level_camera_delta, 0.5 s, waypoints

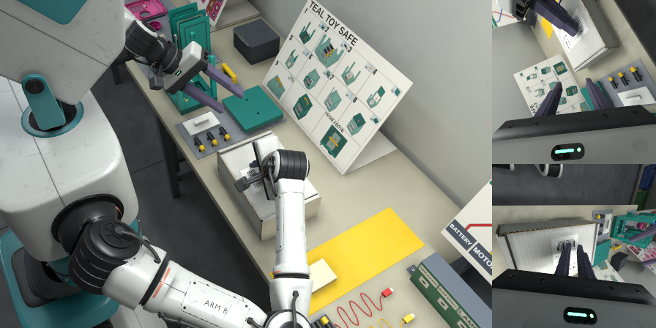R 31 881 682, -21 79 58, -26 -62 74, 15. L -38 789 827, 72 69 0, -69 72 0, 60. Base. Camera 1770, 0 78 62, 100 -1 0

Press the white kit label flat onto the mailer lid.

R498511499500500500500 L500501500500500500500 B500500500
